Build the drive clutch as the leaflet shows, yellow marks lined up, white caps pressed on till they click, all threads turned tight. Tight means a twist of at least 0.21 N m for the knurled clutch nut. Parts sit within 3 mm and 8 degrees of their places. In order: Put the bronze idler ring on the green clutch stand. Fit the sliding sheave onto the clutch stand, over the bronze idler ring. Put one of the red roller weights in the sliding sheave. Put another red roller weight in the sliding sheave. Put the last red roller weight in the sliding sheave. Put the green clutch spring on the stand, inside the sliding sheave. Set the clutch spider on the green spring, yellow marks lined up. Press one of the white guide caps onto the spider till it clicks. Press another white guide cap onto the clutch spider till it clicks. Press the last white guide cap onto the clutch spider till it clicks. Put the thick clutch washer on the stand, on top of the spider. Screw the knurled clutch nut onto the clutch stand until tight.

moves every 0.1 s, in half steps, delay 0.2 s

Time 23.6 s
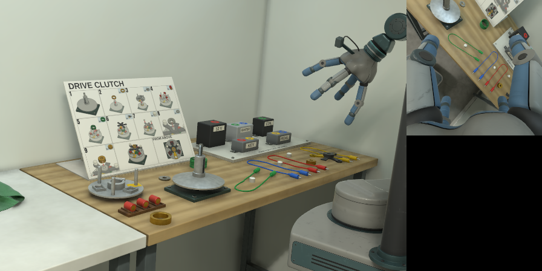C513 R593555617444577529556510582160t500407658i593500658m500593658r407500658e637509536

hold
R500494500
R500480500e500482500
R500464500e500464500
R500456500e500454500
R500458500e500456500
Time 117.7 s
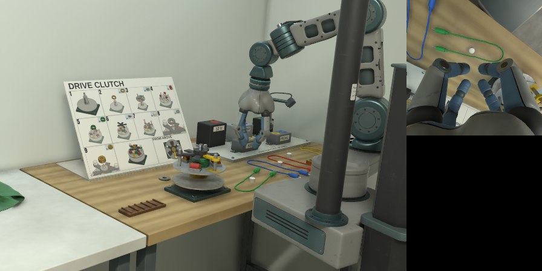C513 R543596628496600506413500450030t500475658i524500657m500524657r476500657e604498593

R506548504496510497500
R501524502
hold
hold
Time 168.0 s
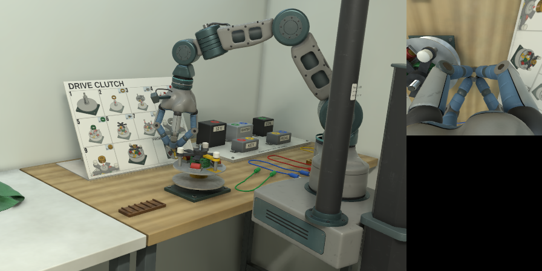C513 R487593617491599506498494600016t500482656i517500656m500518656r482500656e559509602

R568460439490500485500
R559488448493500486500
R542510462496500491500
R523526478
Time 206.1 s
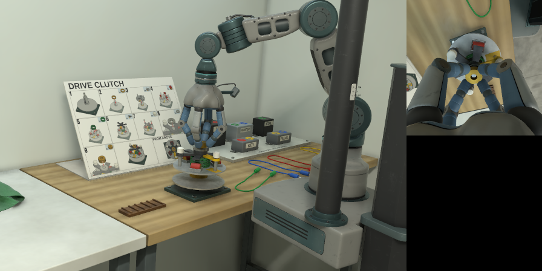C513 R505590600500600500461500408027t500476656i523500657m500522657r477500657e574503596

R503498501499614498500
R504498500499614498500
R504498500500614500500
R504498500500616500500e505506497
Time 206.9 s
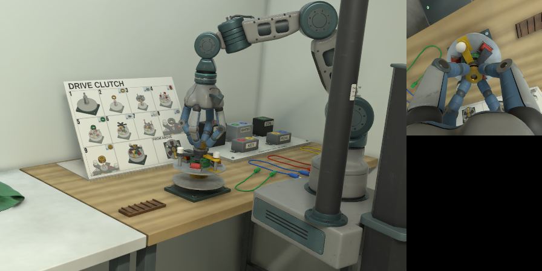C513 R505590600500600500412500548027t500476656i523500657m500522657r477500657e574503596

R504496498500614500500
R504496498498614501500e505510496
R504496498498614501500
R503496496500614500500
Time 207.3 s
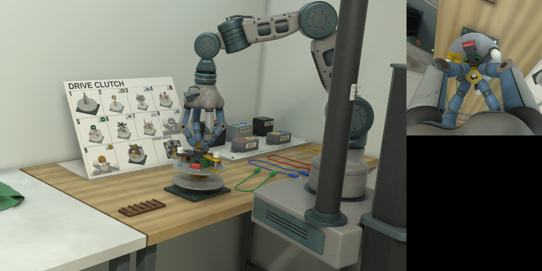C513 R505590600500600500476500597027t500476656i523500657m500522657r477500657e574503596

R501496497500614500500i475501487m499478488r522501488
R501496497500614500500i475501487m499479488r522501488
R501496497500614500500i476501487m499479488r522501488
R501496497500614500500i475501487m499479489r522501488
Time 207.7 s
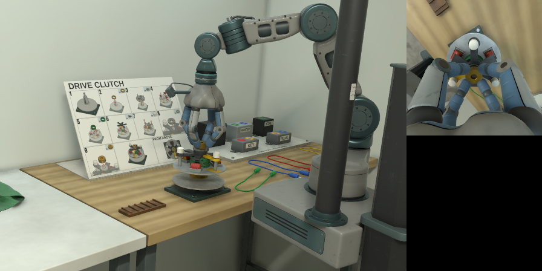C513 R505590600500600500555500583027t500476657i523500657m500522657r477500657e575505595

R501496497500608500500i475502487m499479489r522502488
R500496500500570500500i475502487m499479489r522502488
Ri475502487m499479489r522502488
Rt500512494i479502489m499482491r519502490
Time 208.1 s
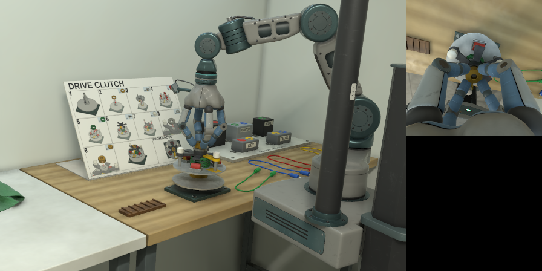C513 R505590600500600500598500521027t500476657i523500657m500522657r477500657e575505595

Rt500510496i482502492m499486494r515502493
Ri482502492m499486494r515502493
Rt500505498i491501496m499493497r508501497
R500498500t500501500i500500499m500499500r501500500
R500500500500476500500t500498500i502500500m500502500r498500500
R500500500500432500500t500498500i502500500m500502500r498500500e501504497
R500500500500398500500r498500499
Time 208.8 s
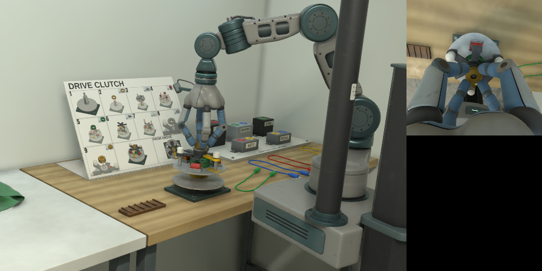C513 R505590600500600500598500518030t500475657i525500657m500523657r476500658e574505595

R502500499500386500500m500501499
R500500500500386500500t500501499
R499500498500386500500t500501500
R500500500500386500500
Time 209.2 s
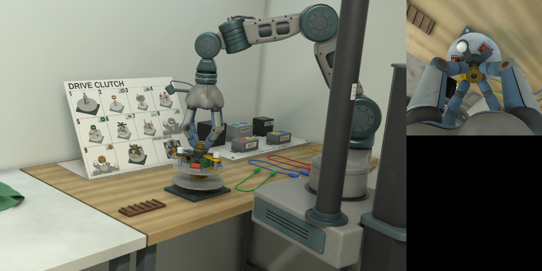C513 R505590600500600500570500571033t500473657i526500658m500525657r474500657e575505595

R500500500500384500500i501500499m500501500r499500500
R500500500500384500500m500501500
R502500499499386498500t500499500i502500500m500502500e500504500
R500500500499386498500r499500500
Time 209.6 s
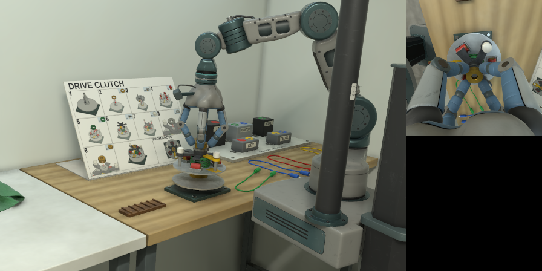C513 R505590600500600500495500600033t500474657i526500657m500526657r474500657e574504596

R500500500500386500500t500498500
R500500500500386500500
R500500500500386500500m500501501r499500501
R500500500500386500500
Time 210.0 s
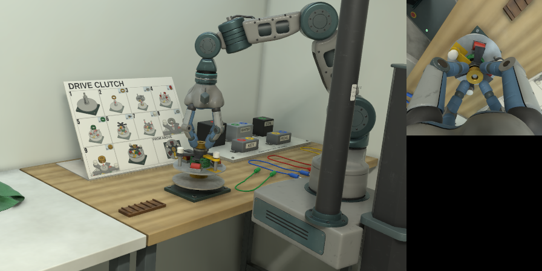C513 R505590600500600500417500555036t500473657i528500657m500528657r472500657e574503596

R500500500500386500500
R500500500500386500500
R500500500500384500500
R500500500500384500500
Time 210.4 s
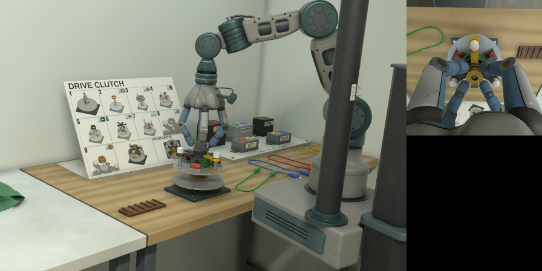C513 R505590600500600500403500476038t500472657i528500657m500529658r471500658e574503597

R500500500500386500500
R500500500500386500500e501504497
R500500500502386499500
R502498499501386502500
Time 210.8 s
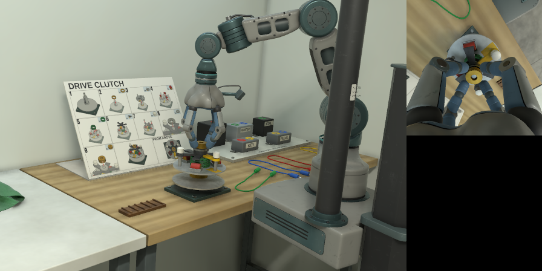C513 R505590600500600499444500417038t500472657i528500657m500529658r471500658e574502597

R499500498500386500500
R500500500500386500500
R500500500500386500500
R500500500500384500500
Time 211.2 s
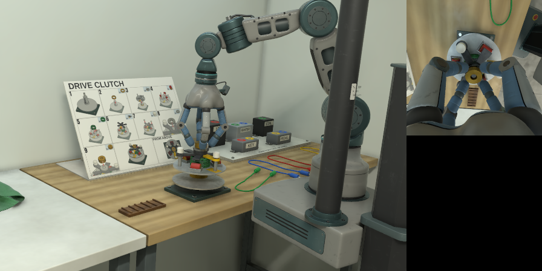C513 R505590600500600500523500403038t500472657i528500657m500529658r471500658e574502597

R501500502500384500500
R500498500500410500500
R500498500500456500500
R500500500500488500500
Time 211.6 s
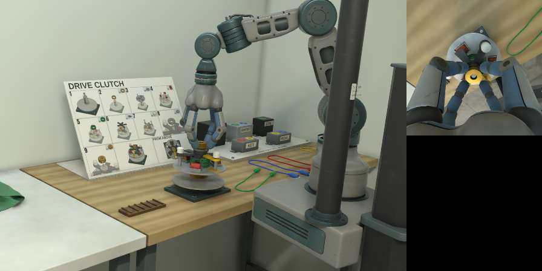C513 R505590600500600500588500452038t500472657i528500657m500529658r471500658e573501597

hold
Rt500504501i495500500m500495500r506500500
hold
Rt500504500m500495500r506500500
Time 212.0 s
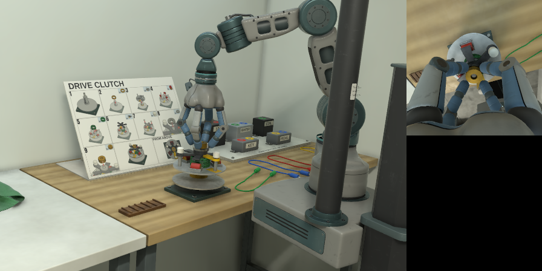C513 R505590600500600500596500471038t500472657i528500657m500529658r471500658e573501597

Rt500500499i498500500m500494500r501500500
Ri501500500m500497500r501500499
Rt500507497i491500496m500491496r511500495
Rt500514495i482500491m500483491r520500490
Rt500516494i478500490m500480489r523500489
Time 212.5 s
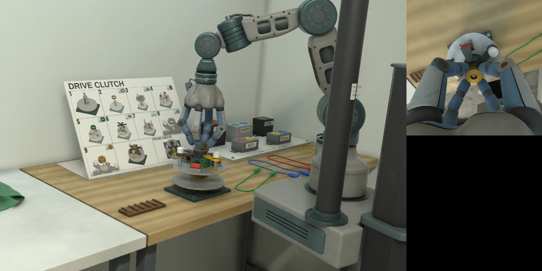C513 R505590600500600500595500470030t500474657i525500657m500523658r476500658e573501597

R500500500500524500500t500512495i483500492m500484491r518500491
R500500500500568500500r518500491e505508497
R500500500500602500500t500512495i483500492m500483491r519500491
R502498499500614500500t500513494i480500490m500480490r521500490
R500500500500614500500t500515493i478500489m500478489r523500488
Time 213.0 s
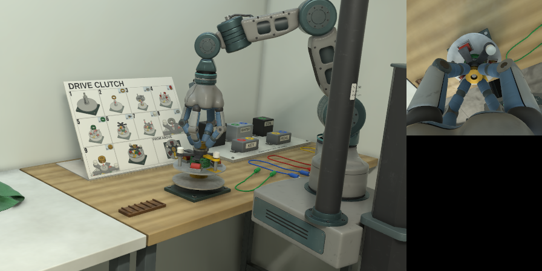C513 R505590600500600500587500450027t500476657i523500657m500522657r477500657e573502597

R503498501500614500500t500516493i477500488m500477488r525500487
R503498501500616500500
R503498501500616500500
R503498501500614500500
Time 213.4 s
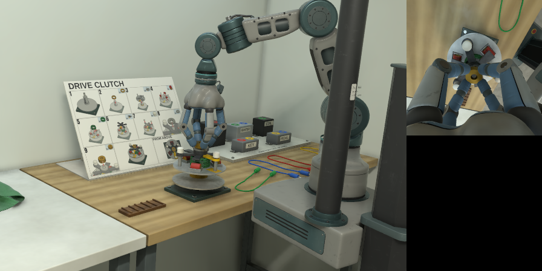C513 R505590600500600500523500403027t500476657i523500657m500522657r477500657e574502597

R503498501499614498500
R503498501499616498500e501508497
R503498501500616500500
R504498500500614500500
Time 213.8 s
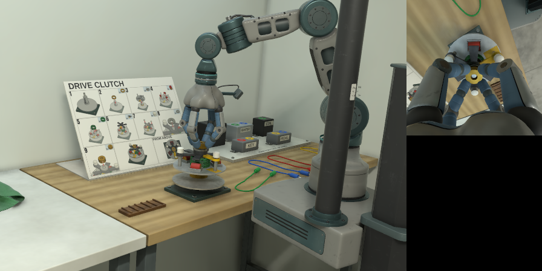C513 R505590600500600500443500418027t500477657i523500657m500522657r477500657e574502597

R503498501500614500500
R502498499500614500500
R504498498498614501500
R504498498498614501500
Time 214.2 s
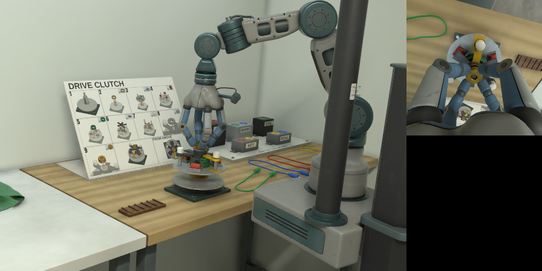C513 R505590600500600501400500497027t500477657i523500657m500522657r477500657e574503596

R504498498500616500500
R504498498500616500500e503508496
R502498499500614500500
R504498498500614500500
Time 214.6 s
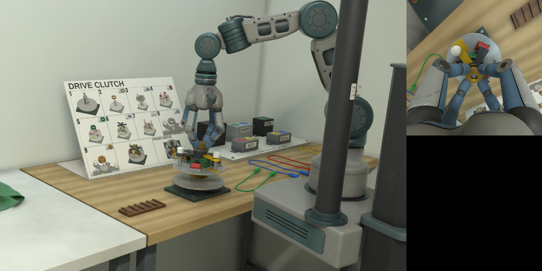C513 R505590600500600500431500572027t500477657i523500657m500522657r477500657e574504596

R502498499500614500500
R502498499500614500500
R502498499500614500500
R502496499500614500500
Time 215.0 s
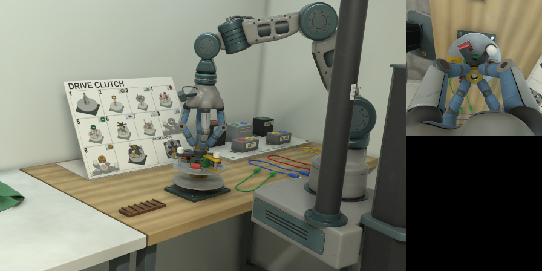C513 R505590600500600500496500600027t500477657i523500657m500522657r477500657e574504596

R502496499501614502500e506506495
R502496499501616502500
R502496499500616500500
R500496500500590500500
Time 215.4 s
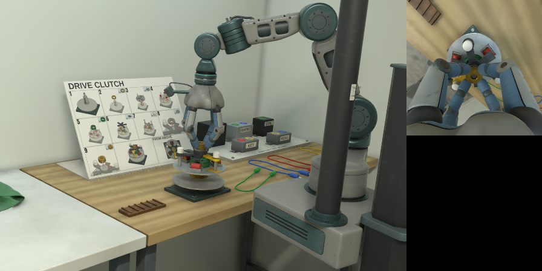C513 R505590600500600500571500571027t500477657i523500657m500522657r477500657e574505595

R502496499500546500500
hold
hold
hold
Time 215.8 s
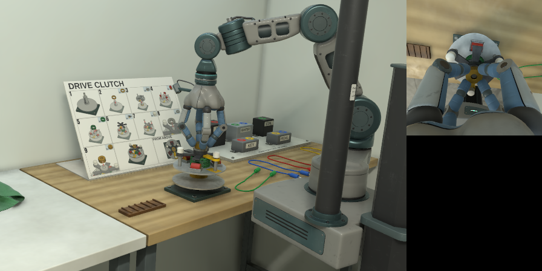C513 R505590600500600500599500515027t500476657i523500657m500522657r477500657e575505595

R500498500t500508497i488500495m500488495r513500495
R500498500500492500500t500501500i499500500m500499500r499500500
R502500499500456500500t500498500i502500500m500502500r498500500
R502500499500416500500t500496500i504500500m500504500r496500500
R500500500500396500500m500503499
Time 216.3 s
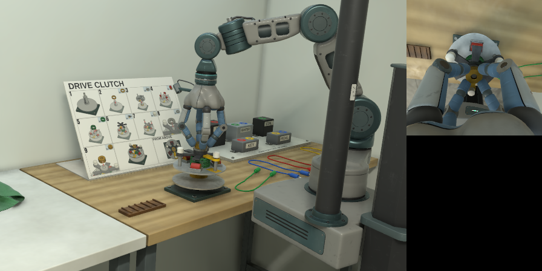C513 R505590600500600500598500517028t500476657i524500657m500523658r476500658e575505595

R500500500500392500500
R500500500500390500500m500502500r498500500e499502498
R500500500500392500500
R502500499500392500500i501500500
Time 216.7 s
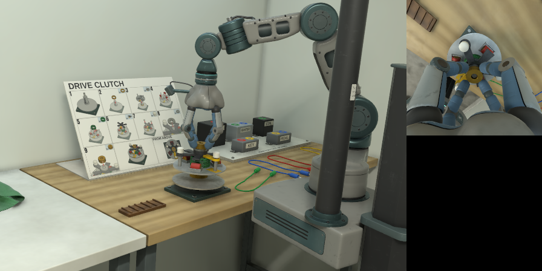C513 R505590600500600500566500575035t500472657i527500657m500526657r473500658e574504596

R500500500500392500500m500501500
R500500500500392500500
R500500500500392500500m500501500
R500500500500392500500
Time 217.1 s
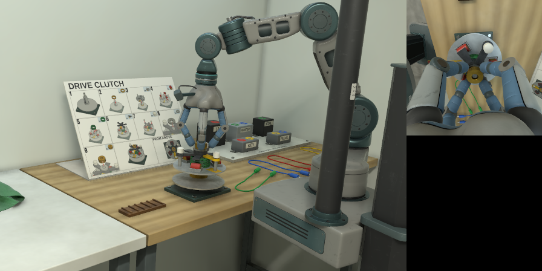C513 R505590600500600500493500600037t500472657i528500657m500527657r472500658e574504596

R498500501500392500500
R500500500500392500500e500502500
R500500500502392499500
R500500500502392499500
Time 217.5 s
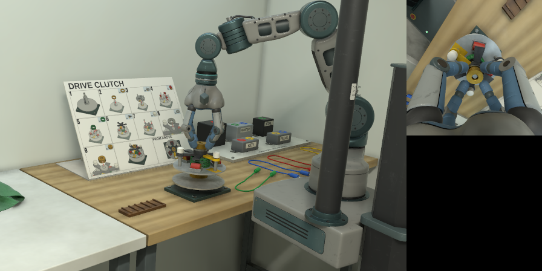C513 R505590600500600500425500566037t500472657i528500657m500528657r472500658e574503596

R500498500500392500500
R500500500500392500500
R500500500500392500500
R500500500500392500500
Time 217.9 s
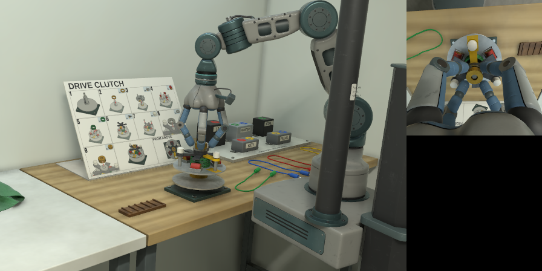C513 R505590600500600500400500493037t500472657i528500657m500528657r472500658e574503596

R500500500500392500500
R500500500500392500500e499504498
R500500500502392499500
R502500499502392499500
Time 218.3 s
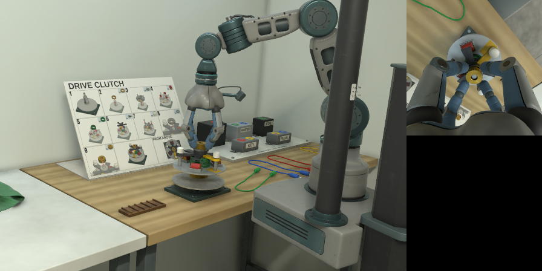C513 R505590600500600500434500425037t500472657i528500657m500528657r472500658e574502597

R500500500500398500500
R500500500500436500500
R500498500500476500500
hold
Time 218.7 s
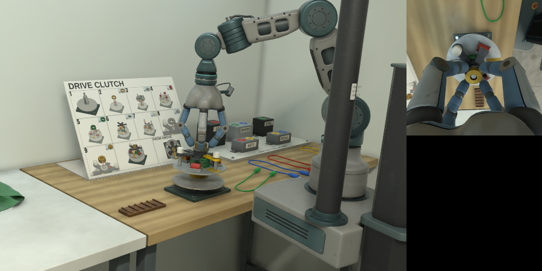C513 R505590600500600500512500401038t500472657i528500657m500528657r472500658e574502597

R500500500500500500500t500505500i495500500m500495500r506500500
hold
Rt500505500i495500500r506500500
Rt500500499i495500500m500495500r501500499
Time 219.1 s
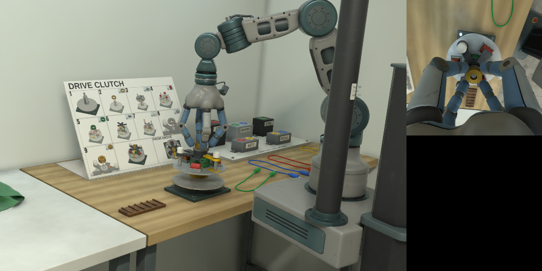C513 R505590600500600500516500401036t500473658i528500657m500528657r472500658e574502597

Ri495500500m500499500
Rt500505498i495500498m500495498r509500497
Rt500512496i487500493m500487493r518500492
Rt500514495i484500491m500483491r522500490
R500500500500508500500t500512495r520500491
R500500500500544500500
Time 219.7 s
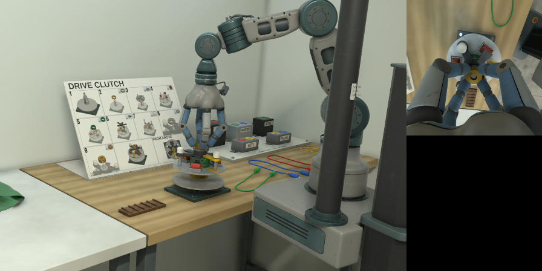C513 R505590600500600500516500401027t500477657i522500657m500523657r476500658e574502597

R500500500500584500500
R500500500500606500500t500512495i483500492m500483492r521500491
R500500500500610500500t500514494i481500490m500481490r523500489e502504499
R500500500500612500500t500515493i479500489m500478489r525500487
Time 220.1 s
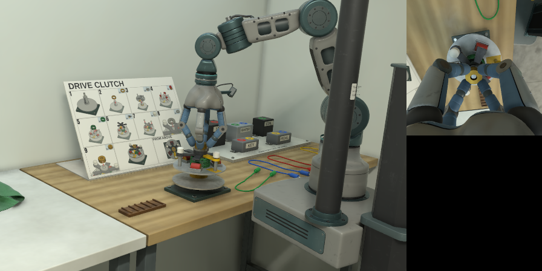C513 R505590600500600500476500403027t500477657i522500657m500523657r476500658e574502597

R500498500500612500500t500516493i477500488m499477488r526500486
R501498502500610500500
R501498502498610501500
R501498502498610501500e504508498
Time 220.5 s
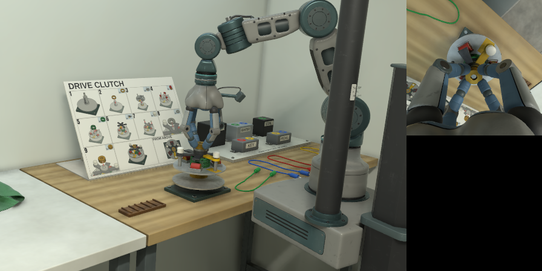C513 R505590600500600501413500450027t500477657i522500657m500523657r476500658e574502596

R503498501500610500500
R503498501500612500500
R503498501500612500500
R503498501498610501500
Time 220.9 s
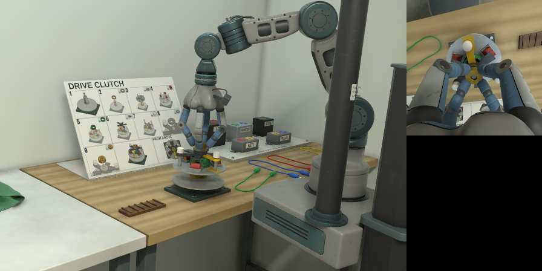C513 R505590600500600501404500527026t500477657i522500657m500523657r476500658e574504596

R503498501498610501500
R503498501500610500500
R504498500500612500500e505506496
R504498500500612500500
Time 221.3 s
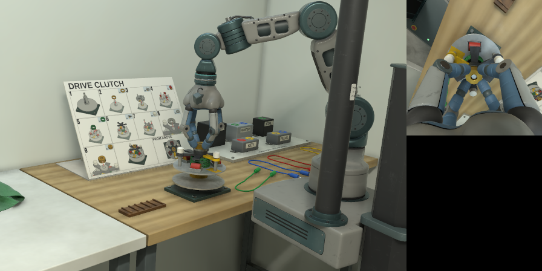C513 R505590600500600500452500588026t500477657i522500657m500523657r476500658e574504596

R504498500500610500500
R504498498500610500500
R504498498500606500500
R504498498500570500500
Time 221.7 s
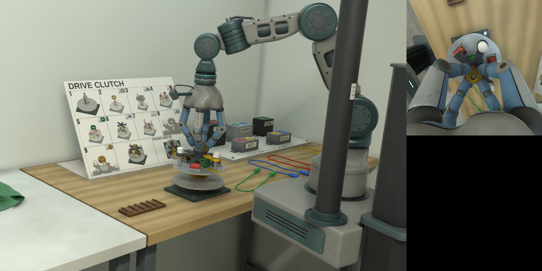C513 R505590600500600500529500596027t500477657i522500657m500523657r476500658e574505596

Ri476500486m499476487r524500487
hold
hold
Rt500507497i487500494m500488494r513500494
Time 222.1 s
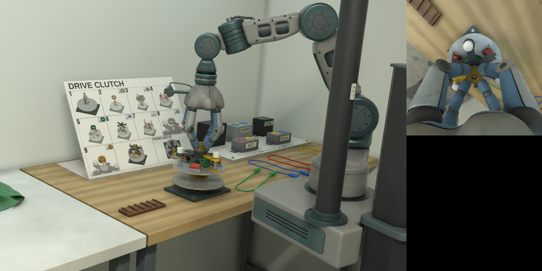C513 R505590600500600500563500577026t500478657i523500657m500523657r478500657e574504595

Rt500499500i500500501m500501500r499500500
Rt500498500i502500500m500502500r498500500
Rt500496500i504500500m500504500r496500500
Rt500493500i507500499m500507500r492500500
Rt500492500i507500499m500507500
